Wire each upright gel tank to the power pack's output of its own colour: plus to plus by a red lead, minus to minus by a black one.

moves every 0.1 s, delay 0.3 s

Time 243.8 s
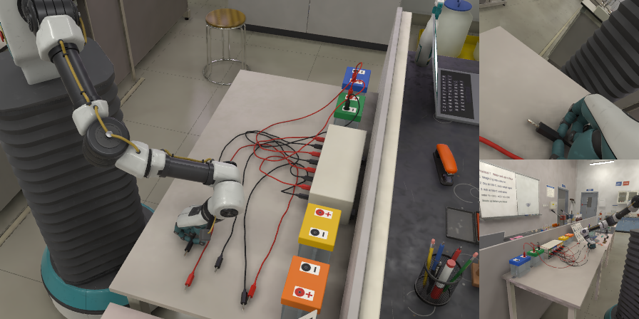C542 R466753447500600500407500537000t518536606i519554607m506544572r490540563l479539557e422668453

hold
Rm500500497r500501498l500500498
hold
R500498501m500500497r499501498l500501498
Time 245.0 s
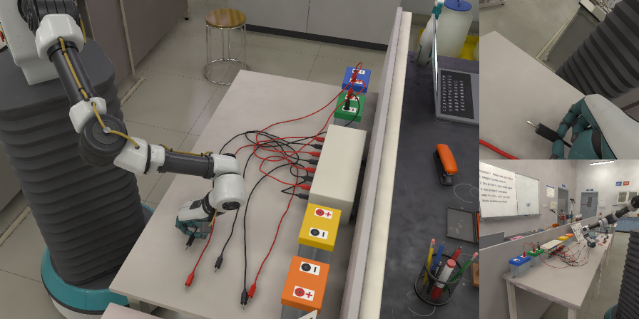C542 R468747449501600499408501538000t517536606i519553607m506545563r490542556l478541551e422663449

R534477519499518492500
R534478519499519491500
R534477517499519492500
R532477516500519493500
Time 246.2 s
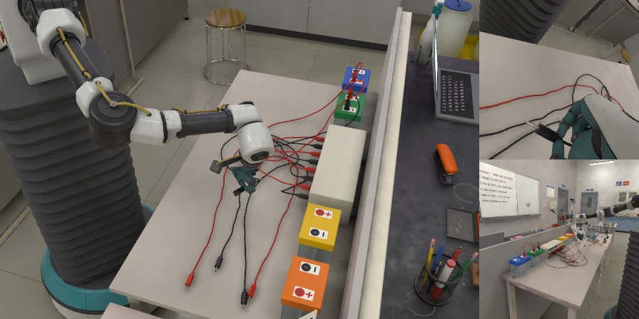C542 R505721467522596486458522588000t517536606i519553607m506545563r490543556l478541551e431647446

R524480506501520495500
R524482505501520495500
R524482504501520495500
R523483503501520495500
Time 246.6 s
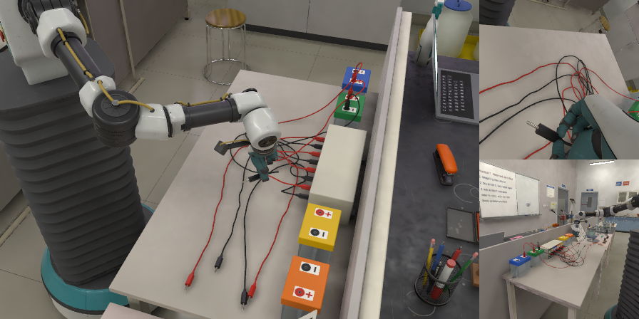C542 R516713470524595481485523596000t517536606i519553607m506545563r490543556l478541551e433647447

R522483502500520496500
R521484502501520495500
R521484501501521495500
R521485501501520495500
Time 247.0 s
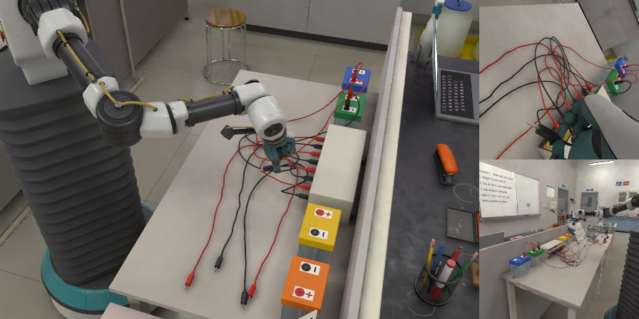C542 R525707471523594475514522597000t517536606i519553607m506545563r490543556l478541551e435648449

R521486501501520495500
R520486501500520494500
R519486500500520494500
R518486501500520494500
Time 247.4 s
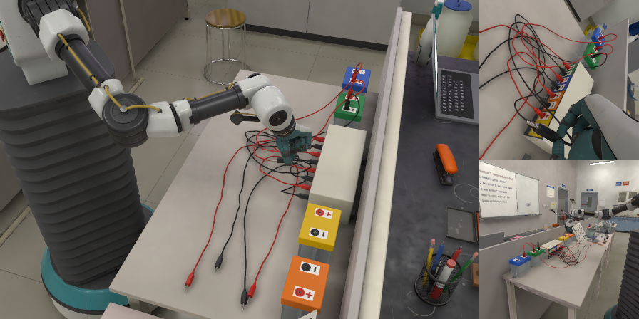C542 R534701471521593471541519589000t517536606i519553607m506545563r490543556l478541551e437652453

R517487501500520494500
R516487501500520493500
R515487502500520493500
R514486503499519493500
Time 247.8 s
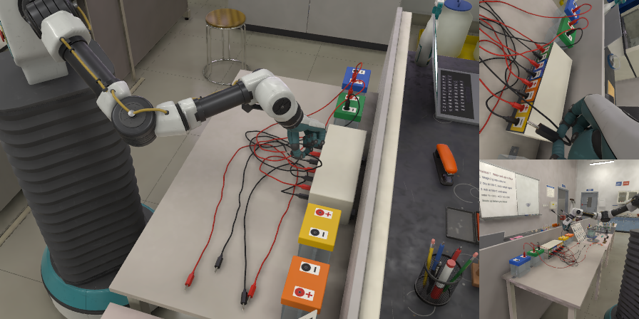C542 R542696471519592466565514575000t517536606i519553607m506545563r490543556l478541551e440657459

R513485505499519493500
R512484505499519492500
R511484506499519491500
R510484507499518492500
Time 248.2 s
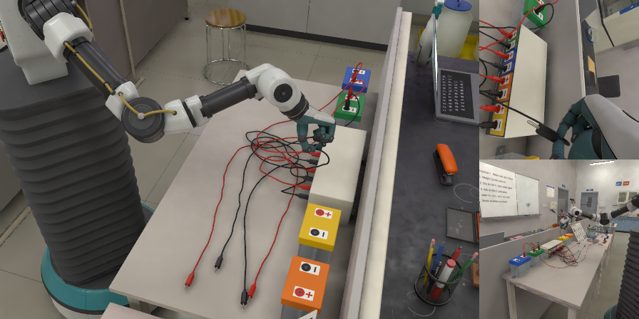C542 R548692471517590461583508555000t517536606i519553607m506545563r490543556l478541551e443662466

R508485508498516493500
R506487507498513494500
R503491505499509495500
R501494502499505497500
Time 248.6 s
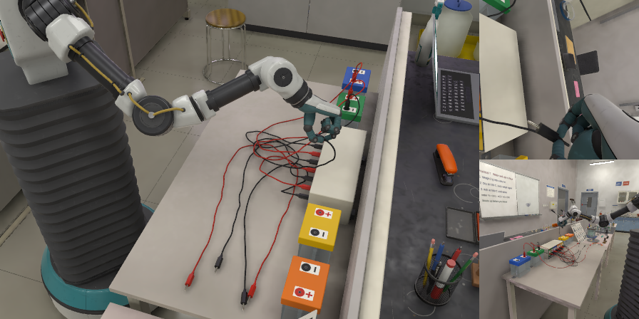C542 R553686473516589457595498532000t517536606i519553607m506545563r490543556l478541551e447667476

R499496501t500503499i500497499m500500501l500500501
Ri500498499m500500502r500500502l501500502
Rm500499503r500499503l501499503
Rm500499503
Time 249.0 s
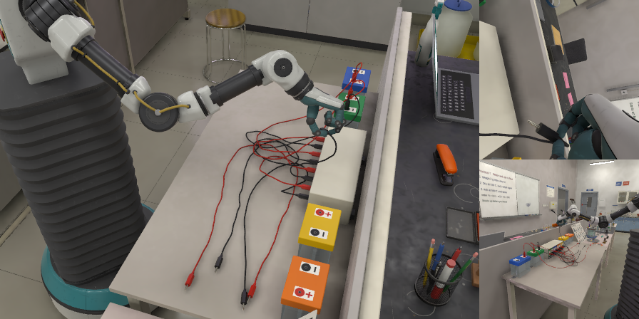C542 R555683475516587453598493521000t517536606i519553607m506545563r490543556l478541551e449668483

Rr500499502
hold
R498498500
R497498499
hold
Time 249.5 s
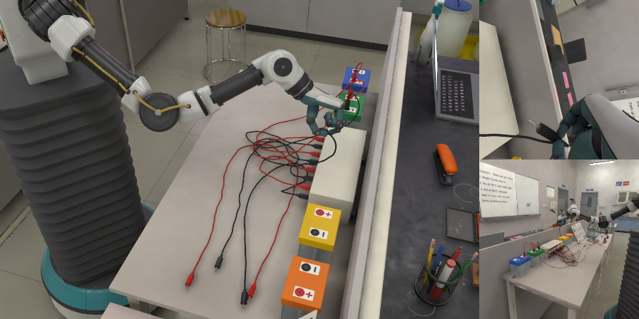C542 R555683475516587453597493521000t517536606i519554608m506543566r490541560l479540554e449669483

hold
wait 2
B505501507
B512502519
B521504534
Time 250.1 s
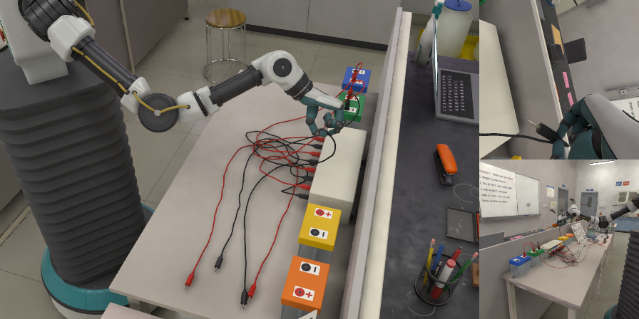C542 R554683474516587453597493521000t517536606i519554608m506543566r490541560l479540554e449669482

B530506547
B538507557
B543508565
R501499502500501500500 B545510570
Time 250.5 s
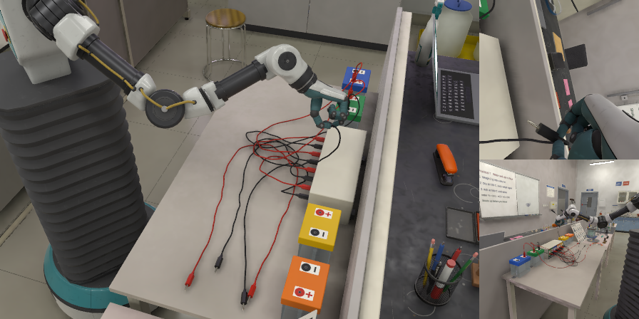C542 R560683486519587454596493526000t517536606i519554608m506543566r490541560l479540554e455669489

B547511575
B545510573
B544510570
B540509562
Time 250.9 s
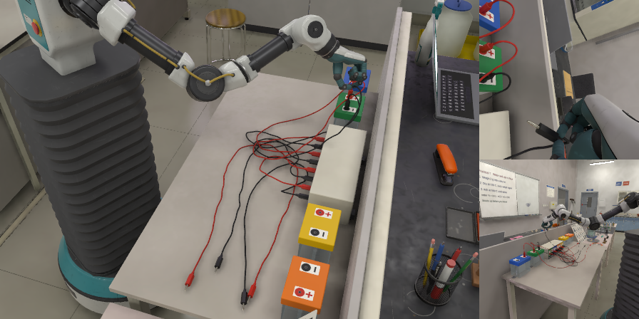C542 R582684535526587458590493543000t517536606i519554608m506543566r490541560l479540554e477669519

R497497498 B535507554
B526505542
B518503529
B509502514
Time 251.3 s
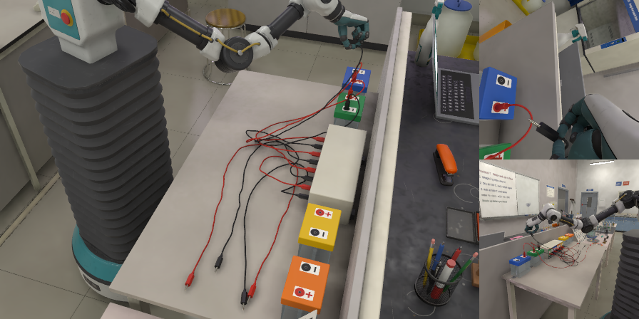C542 R593683592534587464580493559000t517536606i519554608m506544566r490541560l479540554e494669556

hold
hold
hold
hold
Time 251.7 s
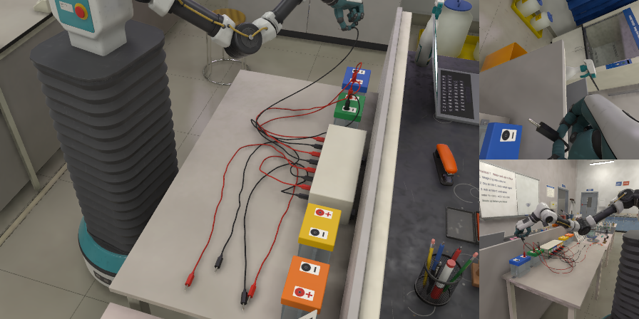C542 R595683619537587467575493566000t517536606i519554608m506544566r490541560l479540554e499669572

hold
hold
hold
hold
